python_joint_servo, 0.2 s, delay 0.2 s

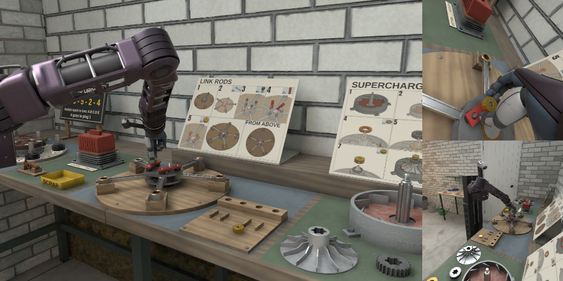R joints 113 31 -132 105 86 -23 25, 507 -33 91, -1 -1 -100, 61 79 -1, 28, tips 13 19 105, 20 60 105, 5 60 105, -8 34 55, -18 32 49. Torso joints 634. Base. Camera -120 -917 384, 69 69 -22, 70 -71 -1
arm.servo_j([1.966, 0.544, -2.295, 1.838, 1.508, -0.396, 0.428])
arm.gripper.move(0.028)
arm.move_thumb(0.013, 0.019, 0.105)
arm.move_index(0.020, 0.060, 0.105)
arm.move_middle(0.005, 0.060, 0.105)
arm.move_ring(-0.008, 0.034, 0.055)
arm.move_little(-0.018, 0.032, 0.049)
torso.move(0.634)
base.move(0.000, 0.000, 0.000)

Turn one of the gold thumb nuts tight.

arm.servo_j([1.667, 0.604, -1.878, 1.556, 2.116, -0.818, -0.810])
arm.move_middle(0.005, 0.059, 0.105)
arm.move_little(-0.018, 0.032, 0.050)
